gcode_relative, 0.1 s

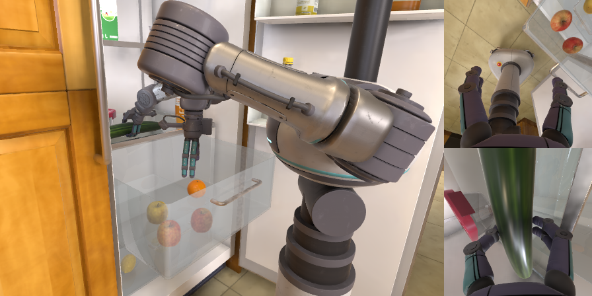R 560 -385 765, 61 -35 -71, -58 41 -70, 36, tips 0 -24 96, 8 22 96, -8 22 96. L 273 -41 789, 0 0 -100, 0 -100 0, 83, tips 0 50 96, 8 -49 97, -8 -49 97. Camera 173 512 1003, 7 -95 -30, -100 -9 4

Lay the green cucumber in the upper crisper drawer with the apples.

T1 G91 G1 X0.3 Y-0.1 Z0.7 A0.0 B0.0 C0.0 S20.7
T1 M100 (index) 0.0 -0.2 -1.0
